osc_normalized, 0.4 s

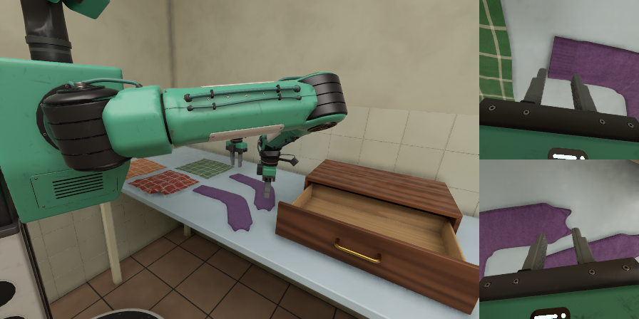R 636 -147 72, 2 3 -100, -74 -67 -3, 38. L 758 179 75, 1 -4 -100, 16 -99 4, 38. Base. Camera 9 -666 462, 64 70 -31, 75 -66 4

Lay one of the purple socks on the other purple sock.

[-0.019, 0.034, -0.196, 0.000, 0.000, 0.000, 0.31, 0.003, 0.011, -0.201, 0.002, -0.009, 0.000, 0.31, 0.000, 0.000, 0.000]
